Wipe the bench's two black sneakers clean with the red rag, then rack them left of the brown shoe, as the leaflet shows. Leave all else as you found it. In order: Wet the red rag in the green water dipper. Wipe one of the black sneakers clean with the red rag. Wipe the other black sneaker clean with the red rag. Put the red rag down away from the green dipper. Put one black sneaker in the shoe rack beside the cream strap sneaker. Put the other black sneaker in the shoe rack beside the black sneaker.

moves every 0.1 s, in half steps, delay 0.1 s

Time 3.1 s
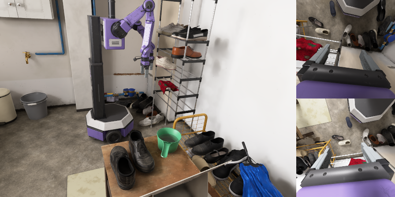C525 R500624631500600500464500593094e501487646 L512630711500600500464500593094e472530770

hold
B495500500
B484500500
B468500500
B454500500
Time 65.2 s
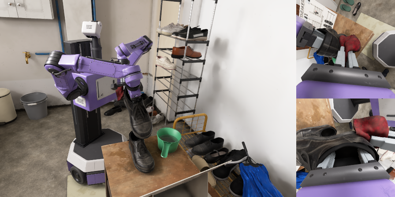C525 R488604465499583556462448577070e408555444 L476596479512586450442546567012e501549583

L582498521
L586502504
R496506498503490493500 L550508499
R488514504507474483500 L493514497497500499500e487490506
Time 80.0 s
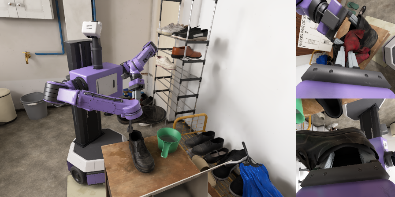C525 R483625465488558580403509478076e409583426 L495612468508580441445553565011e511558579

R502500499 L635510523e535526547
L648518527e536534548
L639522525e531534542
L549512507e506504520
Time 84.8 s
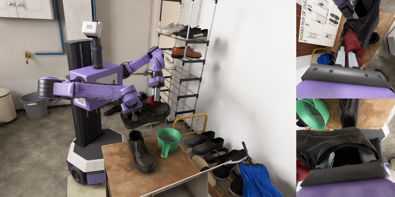C525 R490628464510585551412531464076e403579427 L521609475500583444451549572011e520567588

R507500495496498491500 L543500509502502499500
R507500495493498490500 L470498482e484478494
R507500495496498491500 L407502460503502501500e473464475
R505500497495498489500 L379508452501502502500e468462468
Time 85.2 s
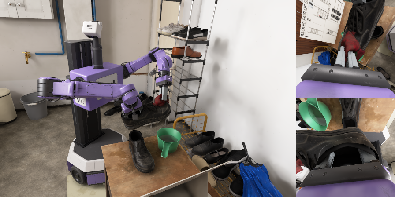C525 R491629463512587548413533462076e402578427 L527608477500583444451549572011e522569590

R508500497495498489500 L372514452
R509502499493498490500 L387514459
R509498499494498492500 L460506481501504502500
R509494499495498489500 L546500507
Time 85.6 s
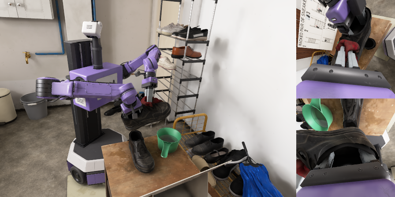C525 R491630462515589544415535460077e401579426 L506609469500583444451549573011e517564583

R512494499495498489500 L612494532
R512496499495498489500 L635490550501502502500
R508498497495498489500 L627490553
R505498497495498489500 L605492546502502499500
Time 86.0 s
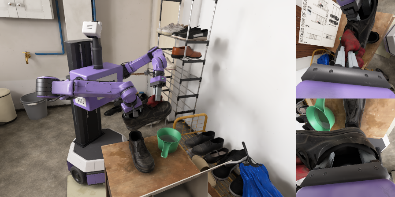C525 R492629462519590540417536458076e401578427 L523607475498583445452548574011e520567586

R508500497496498491500 L541498513503502501500
R508500497496498491500 L472500478
R507500495495498489500 L413508451
R505498497495498489500 L384512442500502500500e471466462
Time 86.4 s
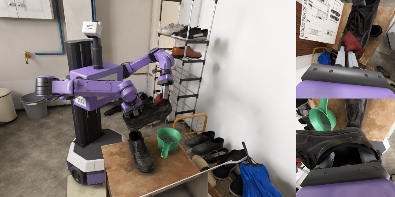C525 R493629462522590537418537456076e401578427 L528606477497584445453547575011e522570589

R508498497495496489500 L376510440500504500500
R509500499495496489500 L389504448
R508500497496498491500 L462502477
R506498498496500491500 L545504512499502503500
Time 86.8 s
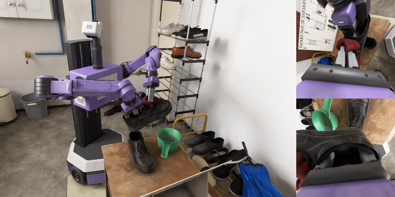C525 R494630462525591533421539453077e400578427 L508607467497584446454547575011e517565580

R509496499497500492500 L610498546
R510498500495498493500 L631492563
R506498498495498493500 L622488567503502501500
R503500498495498493500 L600494557
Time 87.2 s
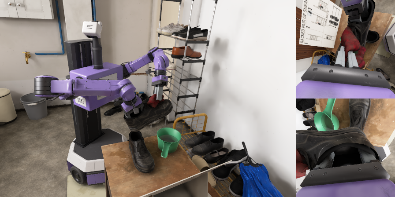C525 R495630461528591530422540452076e399577427 L524606474495583445454547575011e520568585

R506500498 L543500519
R506500498498500494500 L477508477
R506500498498498494500 L418516442e478474464
R503500498497498492500 L392520429e471470454
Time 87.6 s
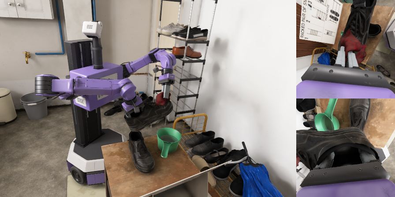C525 R496630461528592527422539451076e400576427 L529606477495584446454546576011e522570588

R506500498495498493500 L384512427
R507498500495498493500 L397500433
R507498500497498495500 L466500472
R507498500497498495500 L549508517
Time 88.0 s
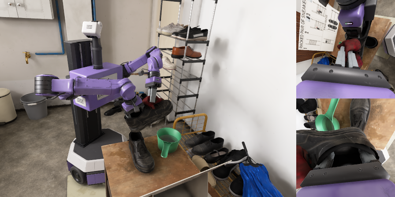C525 R496630461530592524423539449077e400576428 L510607465496585447454546576011e517566578

R508498502497500495500 L610506560
R509498503497500495500 L627498578
R506498501497500495500 L615492578
R503498498495498493500 L598496568
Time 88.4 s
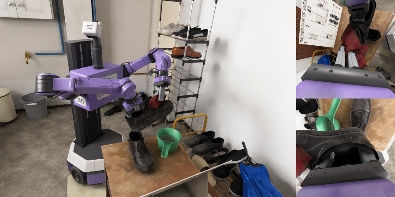C525 R497630461531593522424538448076e401575428 L527606474495584446454546576011e521569584

L566504546
L535504522
hold
hold
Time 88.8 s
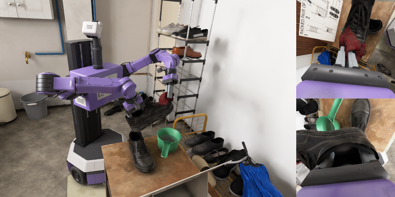C525 R497630461531593519424537446076e401575428 L537606482495584446454546576011e523572592

L502502499
hold
hold
hold
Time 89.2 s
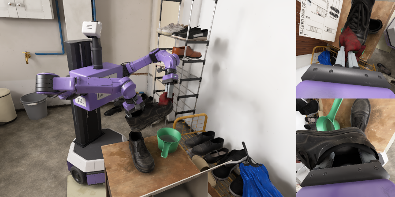C525 R497630461531593520424537446076e401575428 L537606482495584446454546576011e523571591

hold
R506500498498502494500 L473502472
R508500497493504493500 L445504446e480474465
R508500497490504492500 L413512424503502501500
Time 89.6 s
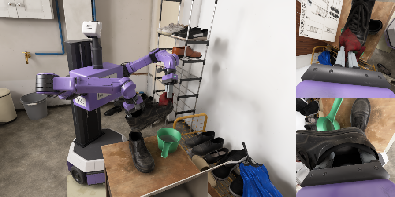C525 R498630461532593518424537447076e401575428 L535606480495584446454546576011e523571591

R505500497 L400516419
R506500498497498495500 L393514416
R507500500497498495500 L405506420
R507500500497498495500 L472504466
